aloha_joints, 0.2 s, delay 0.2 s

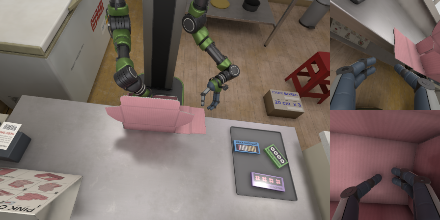R joints -16 6 92 35 -86 88, 515 -45 799, 21 -3 -98, 23 -97 8, 21, tips 0 -16 143, 12 22 147, -12 22 145. L joints 54 -16 83 83 -101 24, 406 294 772, 82 -27 -51, 6 -84 54, 40, tips 0 29 146, 12 -28 147, -12 -28 147. Torso joints 644. Base. Camera 984 46 1624, -52 2 -85, -9 99 8
[0.945, -0.271, 1.445, 1.443, -1.755, 0.418, 0.32, 0.000, 0.029, 0.146, 0.012, -0.028, 0.147, -0.012, -0.028, 0.147, -0.271, 0.100, 1.598, 0.619, -1.497, 1.543, 0.16, 0.000, -0.016, 0.143, 0.012, 0.022, 0.147, -0.012, 0.022, 0.145, 0.644, 0.000, 0.000, 0.000]

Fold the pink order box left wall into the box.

[0.715, -0.371, 1.572, 1.302, -1.297, 0.331, 0.32, 0.000, 0.029, 0.145, 0.012, -0.028, 0.147, -0.012, -0.028, 0.147, -0.270, 0.097, 1.576, 0.627, -1.478, 1.528, 0.23, 0.000, -0.022, 0.145, 0.012, 0.022, 0.147, -0.012, 0.023, 0.147, 0.643, 0.000, 0.000, 0.000]
